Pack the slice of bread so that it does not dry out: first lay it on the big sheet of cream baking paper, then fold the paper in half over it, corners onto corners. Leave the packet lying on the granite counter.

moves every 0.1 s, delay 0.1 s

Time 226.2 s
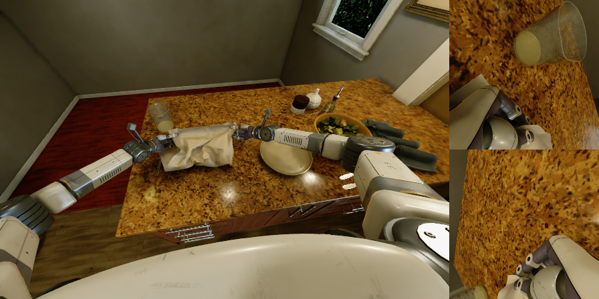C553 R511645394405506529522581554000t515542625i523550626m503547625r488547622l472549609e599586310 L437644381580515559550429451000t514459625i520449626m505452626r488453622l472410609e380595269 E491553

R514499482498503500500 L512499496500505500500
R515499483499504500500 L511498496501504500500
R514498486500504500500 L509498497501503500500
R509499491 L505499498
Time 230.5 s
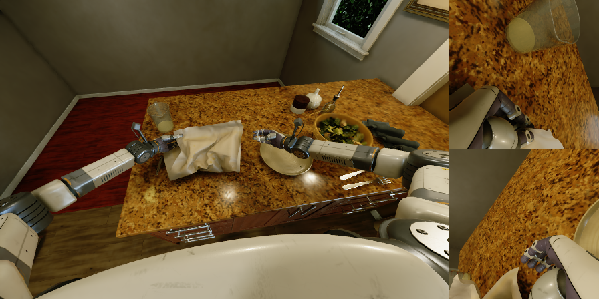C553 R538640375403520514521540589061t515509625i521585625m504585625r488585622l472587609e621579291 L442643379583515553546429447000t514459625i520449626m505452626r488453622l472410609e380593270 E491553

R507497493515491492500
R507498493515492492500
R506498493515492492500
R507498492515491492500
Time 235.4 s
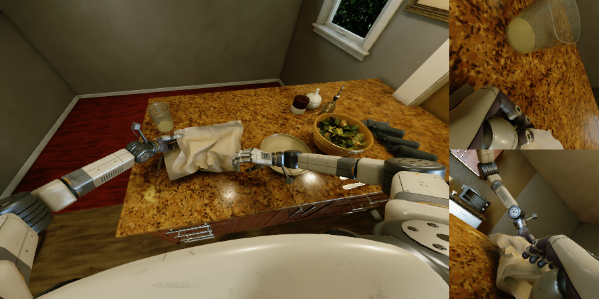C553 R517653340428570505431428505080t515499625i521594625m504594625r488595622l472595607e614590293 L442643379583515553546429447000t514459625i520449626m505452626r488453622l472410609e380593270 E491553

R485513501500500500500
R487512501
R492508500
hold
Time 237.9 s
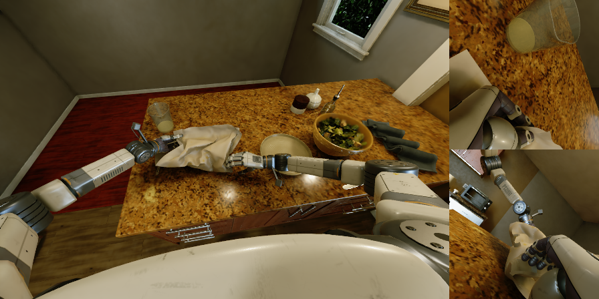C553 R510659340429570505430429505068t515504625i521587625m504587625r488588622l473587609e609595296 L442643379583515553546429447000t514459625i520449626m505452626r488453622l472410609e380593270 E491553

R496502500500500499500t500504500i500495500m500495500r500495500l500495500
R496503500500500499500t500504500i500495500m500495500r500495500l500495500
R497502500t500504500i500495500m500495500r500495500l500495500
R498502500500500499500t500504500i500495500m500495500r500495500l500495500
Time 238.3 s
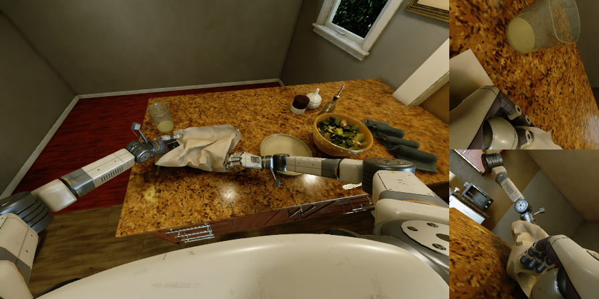C553 R509660340430571505429430505057t515509625i521581625m504581625r488582622l473581609e608595297 L442643379583515553546429447000t514459625i520449626m505452626r488453622l472410609e380593270 E491553

R497502500t500504500i500495500m500495500r500495500l500495500
R497503500500500499500t500504500i500495500m500495500r500495500l500495500
R497503500t500504500i500495500m500495500r500495500l500495500
R497502500500500499500t500505500i500495500m500495500r500495500l500495500
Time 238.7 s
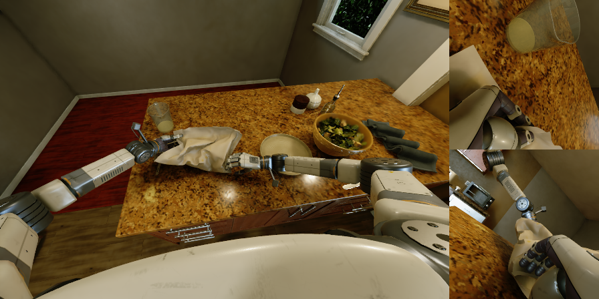C553 R508661340431572505428431505046t515514625i521575625m504575625r488575622l472574609e607595297 L442643379583515553546429447000t514459625i520449626m505452626r488453622l472410609e380593270 E491553

R497502500t500505500i500495500m500495500r500495500l500495500
R497502499500500499500t500505500i500495500m500495500r500495500l500495500
R497502499t500505500i500495500m500495500r500495500l500495500
R497502500500500499500t500505500i500494500m500495500r500495500l500495500
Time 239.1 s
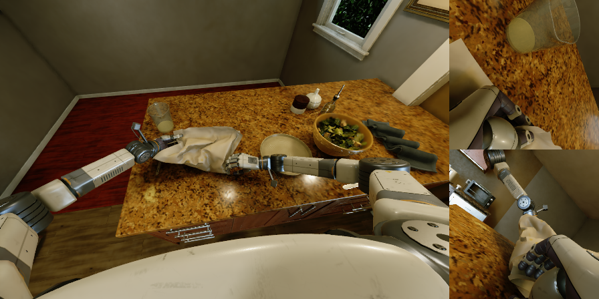C553 R506662340432573505427432505034t515519625i521569626m504568625r488569622l472568609e606595298 L442643379583515553546429447000t514459625i520449626m505452626r488453622l472410609e380593270 E491553

R497502500t500506500i500494500m500495500r500495500l500495500
R497502500500500499500t500506500i500494500m500495500r500495500l500495500
R497502499t500506500i500494500m500495500r500495500l500495500
R497502500500500499500t500506500i500494500m500495500r500495500l500495500
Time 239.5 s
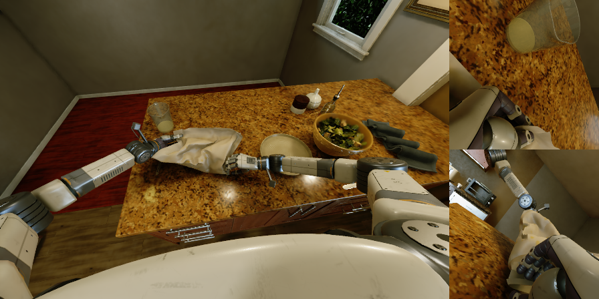C553 R505663340433574505426433505021t515526625i521562626m504562625r488563622l472562609e606596298 L442643379583515553546429447000t514459625i520449626m505452626r488453622l472410609e380593270 E491553

R498502500t500506500i500494500m500495500r500495500l500495500
R498502500500500499500t500506500i500493500m500495500r500495500l500495500
R497502499t500506500i500493500m500495500r500495500l501495500
R497501500500500499500t500506500i500493499m500495500r500495500l501494500
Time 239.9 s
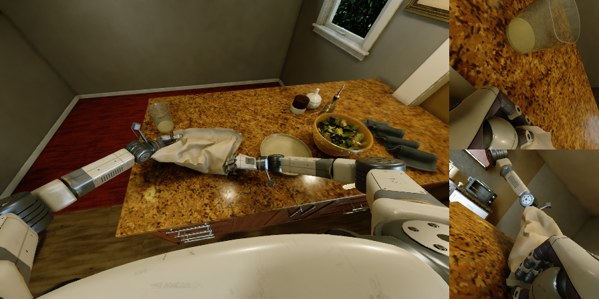C553 R504664339434575505426433505007t515533625i521555626m504556625r488557622l472555609e605596299 L442643379583515553546429447000t514459625i520449626m505452626r488453622l472410609e380593270 E491553

R497501500t500506500i500493499m500495500r500495500l500494500
R497501500499500499500t500506500i500494499m500495500r500495500l500495500
Rt500506500m500495500r500494500
Rt500507499m500495500r500495500
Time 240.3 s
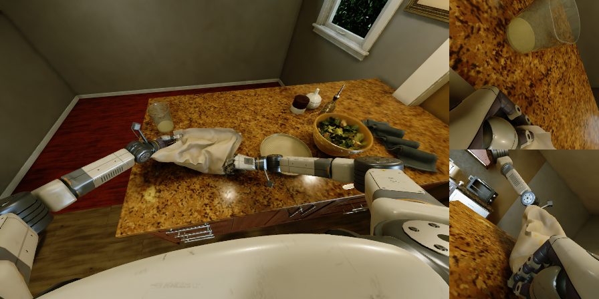C553 R503664339435576504425434506000t515538625i521549625m504550626r488551622l472549609e604596299 L442643379583515553546429447000t514459625i520449626m505452626r488453622l472410609e380593270 E491553

Rt500508499
Rt500508498m500499499
Rt501515495i499493498m500497498
Rt503523490i499489495m500495496
Rt503525489i499486494m500494496
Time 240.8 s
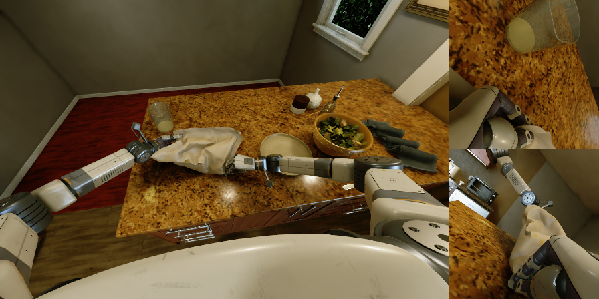C553 R503664339435576504425434506000t514542625i521550625m504548625r488548622l472549609e604596299 L442643379583515553546429447000t514459625i520449626m505452626r488453622l472410609e380593270 E491553

Rt503523490m501494497
hold
Rt502516493i494491496
hold
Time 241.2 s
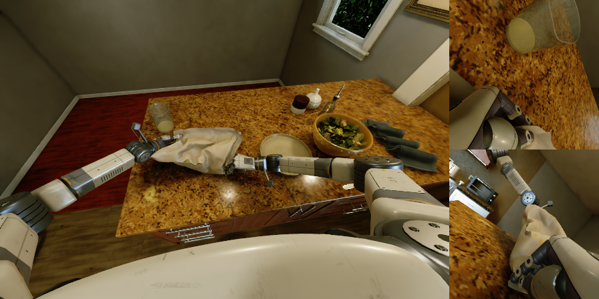C553 R503664339435576504425434506000t515549623i526546624m505548625r488548622l472549609e604596299 L442643379583515553546429447000t514459625i520449626m505452626r488453622l472410609e380593270 E491553

Rm500494497
Ri497488495
hold
hold
hold
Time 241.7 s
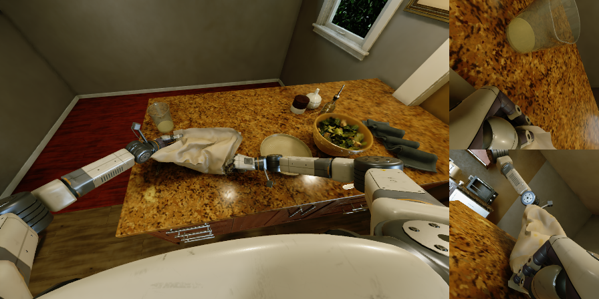C553 R503664339435576504425434506000t512549623i520548625m503549626r488547622l472549609e604596299 L442643379583515553546429447000t514459625i520449626m505452626r488453622l472410609e380593270 E491553

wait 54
R498503500500500494500
R496506500500500488500
R497506501499500487500
R500505502499500489500
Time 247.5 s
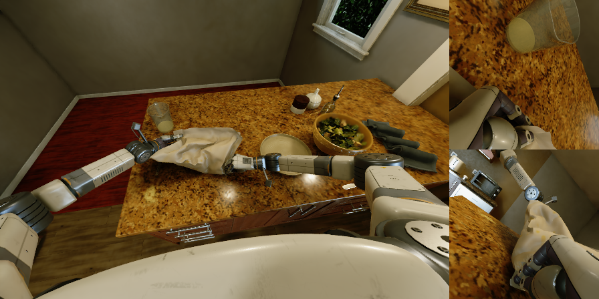C553 R502666340443582504418443506000t512549623i520548625m503549626r488547622l472549609e603592303 L442643379583515553546429447000t514459625i520449626m505452626r488453622l472410609e380593270 E491553

R507503502499500493500
R514501502
R517500502
R517500502
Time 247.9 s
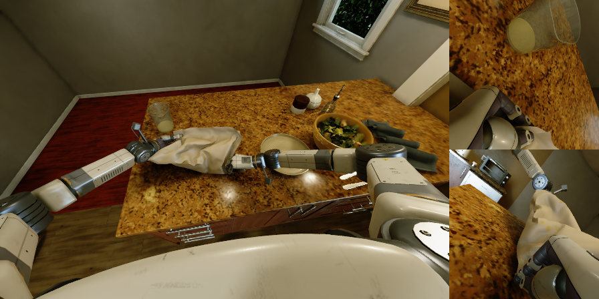C553 R507667340450587503414450506000t512549623i520548625m503549626r488547622l472549609e605588304 L443643379583514553546429447000t514459625i520449626m505452626r488453622l472410609e380593270 E491553

R517500502
R516500502
R515501503
R514500503t503494502i501503501m501501500r500503500l500504500
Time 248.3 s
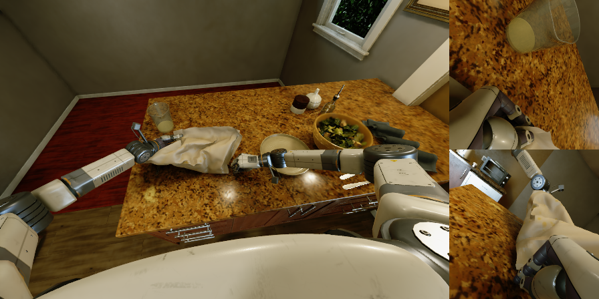C553 R514667341450587503414450506000t512549623i520548625m503549626r488547622l472549609e608587302 L442643379583514553546429447000t514459625i520449626m505452626r488453622l472410609e380593270 E491553

R509500501t502494501i502503501m500502500
Rt501493501i503503501
R500500500t501495500m499502500
Rt500496500i501500500
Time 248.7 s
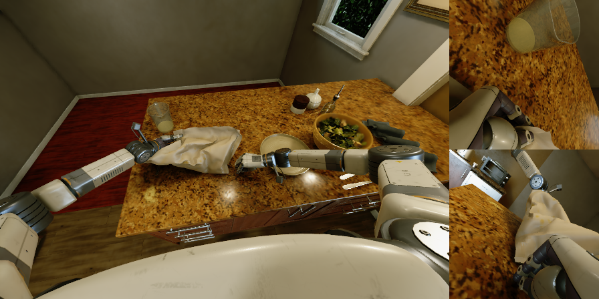C553 R517667342450587503414450506000t513548622i522550626m503550625r488550622l472552609e609587301 L442643379583515553546429447000t514459625i520449626m505452626r488453622l472410609e380593270 E491553

Rt500498500m499502501
Rt499497500i501501500r500501500l500501500
R501497500t499485503i502510503m498512504r499511502l498510502 L498501501
R502494500t499464504i503530504m497530505r499528502l498525502 L495501502
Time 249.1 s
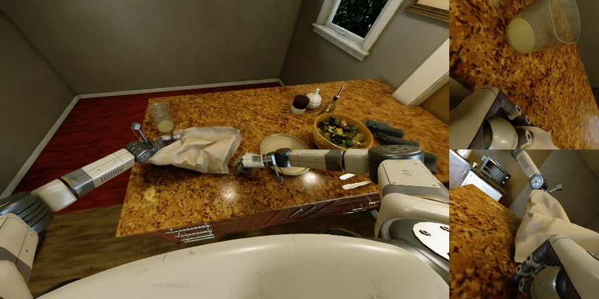C553 R517667342450587503414450506000t513545621i524552626m502553626r487553622l472555610e609586301 L442643380583515553546429447000t514459625i520449626m505452626r488453622l472410609e380593271 E491553

R503492501t499453502i501541502m500544502r499535501l499534499 L493501502
R503492501501500500500t500462499i500533499m501534499r500530498l501527497 L493501502e497491503
R505494500502500500500t502467497i498521498m503515497r501517498l502516497 L494502502
R505495499502500501500t503473497i497513497m502504497r501509498l502507498 L494502503
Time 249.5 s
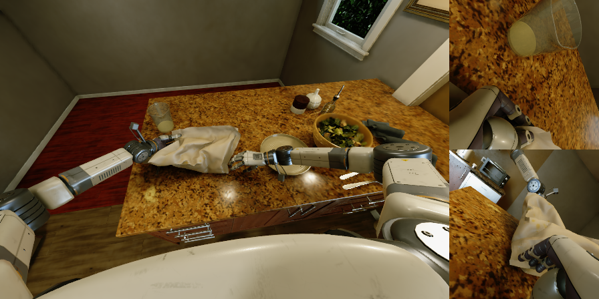C553 R518663342450586504414450506071t513507624i525590628m502594628r487590623l471590609e612584301 L440644381583514553546429447000t514459625i520449626m505452626r488453622l472410609e380590272 E491553

R505496499503501502500t503479497i498509498l501505498 L495502503
R504496499504502503500t503485498 L494502503
R504496498505502503500t502491498i499503498r500501500l500503499 L494501502
R503496499505501504500t501496499 L493501502
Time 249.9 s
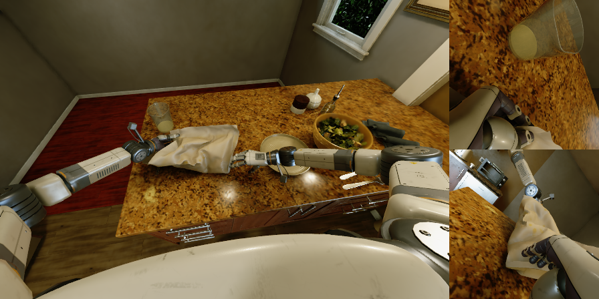C553 R519660342447584510416447504094t517487622i522598627m503595626r487594622l472594608e614584297 L437645381583514553546429447000t514459625i520449626m505452626r488453622l472410609e379587274 E491553

R501497499505501504500t500502500i499500499 L494501502
R501497499505502504500t499510502i499502498m501499499 L494502502
R501496498505502504500t498511503i500503498 L494502502
R502496498505501503500t499509502i500504498 L494502502
